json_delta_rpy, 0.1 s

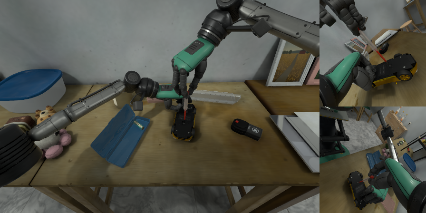R 557 -41 177, 0 -1 -100, -51 86 -1, 3, tips 15 39 124, 24 56 125, 7 57 125, -10 43 56, -22 42 51. L 614 -48 51, 7 -47 -88, -9 88 -47, 0, tips 21 -44 80, 17 -50 125, 6 -44 74, -10 -40 66, -22 -38 60. Base. Head 5 25. Camera 222 8 418, 74 7 -67, 8 -100 -2

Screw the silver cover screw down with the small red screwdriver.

{"right": {"rotation": {"roll": -0.3, "pitch": -0.5, "yaw": -0.5}, "grip": 0.00}}
